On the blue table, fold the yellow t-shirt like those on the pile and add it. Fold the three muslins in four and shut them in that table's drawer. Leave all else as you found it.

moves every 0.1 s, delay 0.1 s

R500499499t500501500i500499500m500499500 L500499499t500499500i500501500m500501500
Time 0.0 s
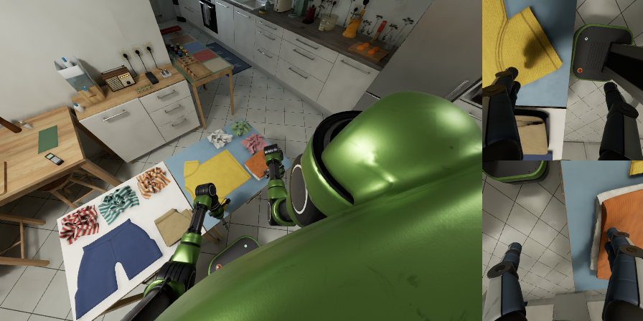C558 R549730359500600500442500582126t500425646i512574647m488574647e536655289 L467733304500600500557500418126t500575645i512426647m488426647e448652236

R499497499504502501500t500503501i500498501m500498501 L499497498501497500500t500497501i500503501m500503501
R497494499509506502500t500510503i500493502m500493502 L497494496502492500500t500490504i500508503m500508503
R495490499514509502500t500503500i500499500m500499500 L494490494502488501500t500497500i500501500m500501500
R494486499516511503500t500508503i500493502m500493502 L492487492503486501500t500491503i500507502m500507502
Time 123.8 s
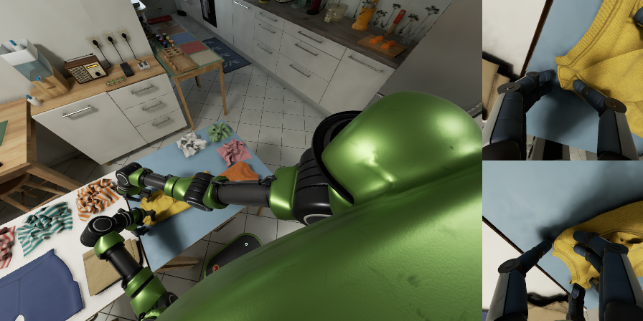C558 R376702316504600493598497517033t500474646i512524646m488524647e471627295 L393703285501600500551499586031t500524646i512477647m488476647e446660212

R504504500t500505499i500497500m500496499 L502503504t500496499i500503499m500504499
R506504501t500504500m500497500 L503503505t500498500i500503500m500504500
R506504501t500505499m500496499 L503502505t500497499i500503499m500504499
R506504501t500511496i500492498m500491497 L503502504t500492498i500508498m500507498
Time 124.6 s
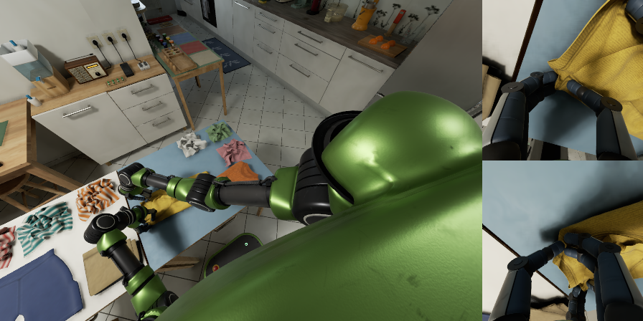C558 R378703316505600493598497517000t500495638i512510642m488508642e473628296 L394703288501600500551499586012t500514642i512484645m488485645e446660213

Rt500506499i500493499m500493498 L503500502t500484493i500514495m500514495
R505501500t500508497i500492498m500491497 L503499502m500512496
R506501500t500509496i500492497m500491497
Rt500508497i500492498 Lt500487494i500511496
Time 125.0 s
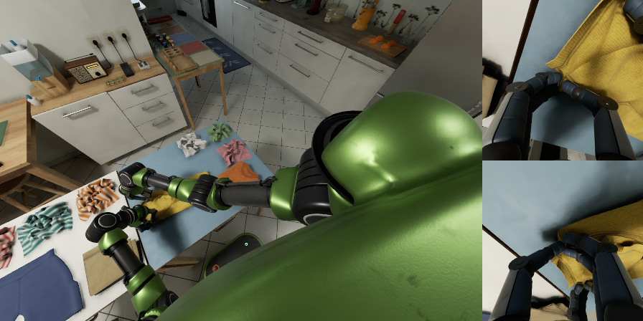C558 R379703316504600493598497517000t500495640i512508643m488507643e474630295 L394704288501600500551499586000t500507640i512491643m488491644e446660213

Rt500507498i500494498m500493498 Lt500488495
Rt500506498i500495499m500494498 Lt500489496i500510497m500510496
Rt500504499i500496499m500495499 Lt500490496i500509497m500509496
Rt500502500i500498500m500497499 Lt500491497m500509497
Rt500500501i500499501m500499500 Lt500493498i500507498m500507498
Rt500499501i500501501m500500501 Lt500495498i500506498m500506498
R503502499t500500501i500500501m500499500 L501500501t500496499i500505499m500505498
R504502500t500501500i500499500 L502500501t500497499i500504499
R505502500t500502500 L502499502m500505499
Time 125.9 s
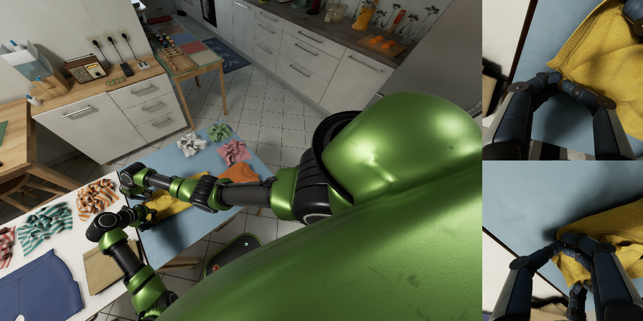C558 R379703316504600493598497517000t500493642i512507644m488506645e475631295 L394704289501600500551499586000t500507642i512490645m488491645e446660213

R505502500m500498500 L502499502
R505502500 L502499502t500497500
R505502500 L503499502
Rt500503499i500499500m500498499
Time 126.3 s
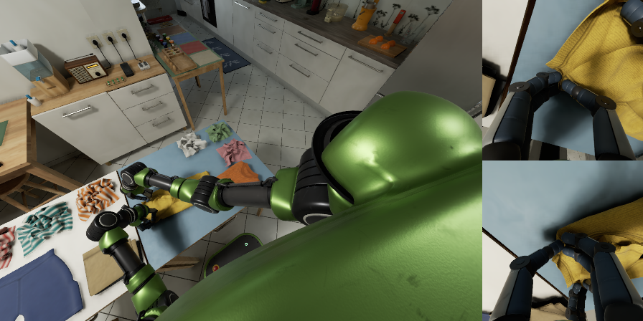C558 R380703317504600493598497517000t500493643i512507644m488506645e476631295 L395703289501600500551499586000t500507643i512490645m488491646e446660213

R504502499 L502500501
Li500505499
hold
R504500500499499500500 L502498501500500501500
R505496500499499501500 L503494501500500502500t500496499m500506498
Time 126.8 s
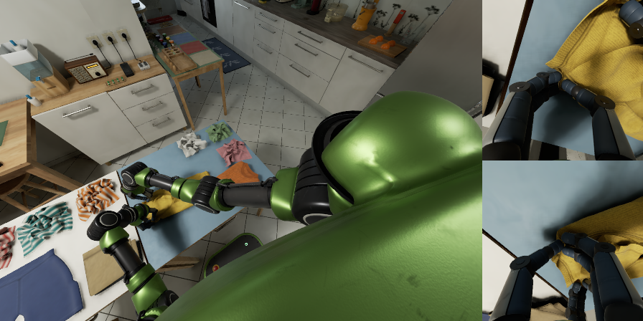C558 R380703317504600493598497517000t500493643i512507644m488506645e476632295 L395703290501600500551499586000t500507643i512490646m488491646e446660213

R506491502499498502500 L505489501500501503500
R507486503i500498500 L507485502500501503500i500505498
R507482504500499503500 L508482502500501503500
R507481504500499503500 L509481502500501503500t500495498
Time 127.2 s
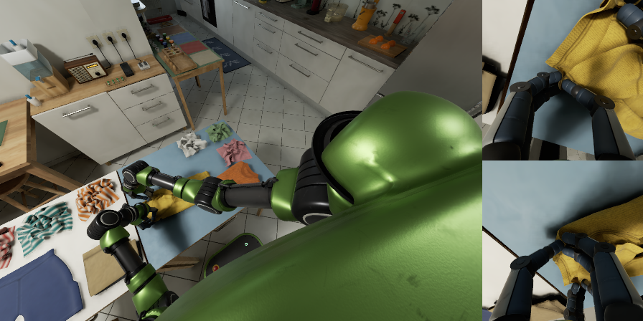C558 R382702317503600492598498519000t500494643i512508644m488506645e479634295 L396701290499600500551501586000t500507644i512491646m488492646e446660212

R507482503499499503500t500503499 L508482502500501503500i500505498
R506484503499498502500 L507484502500500503500
R505488502499499502500 L505488501m500505498
Rm500498499 L503493501500500502500
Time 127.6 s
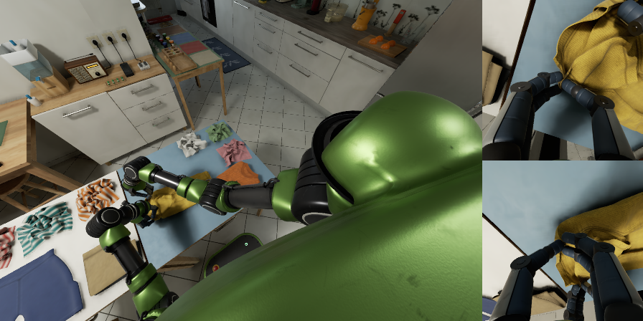C558 R384695318500600492598502520000t500494643i512507645m488506645e482637295 L398695291495600500552503585000t500507644i512492646m488492646e447660212

Ri500497499
hold
hold
R505493502500498502500 L505493501500501502500
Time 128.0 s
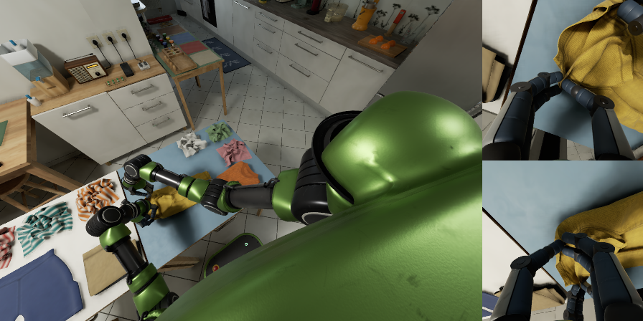C558 R384694319499600491598503521000t500494643i512507645m488506645e483638295 L399694291493600500552503585000t500507644i512492645m488492646e447660212

R509487504499497503500 L509487503500502503500
R514479507498496504500 L514479505500502505500
R516474508498497504500 L518475506500502505500
R518471510498497504500 L520471507500502505500
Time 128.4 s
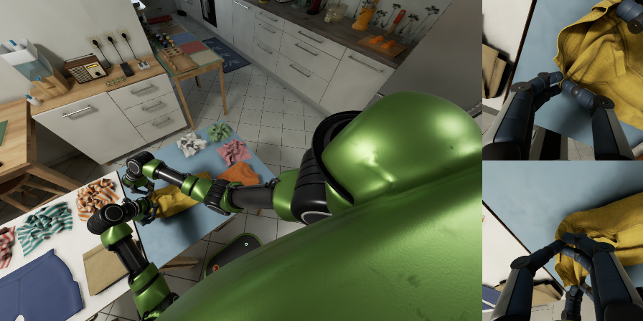C558 R387689320496599490597506524000t500494643i512507645m488506645e485639295 L401689292490599500554505584000t500507644i512492645m488492646e447660212

R520471511498496504500 L521470508500502505500
R521472512498496505500 L522472509500502505500
R522475512498496505500 L523475509500502505500
R523479512498496505500 L524479509500503505500
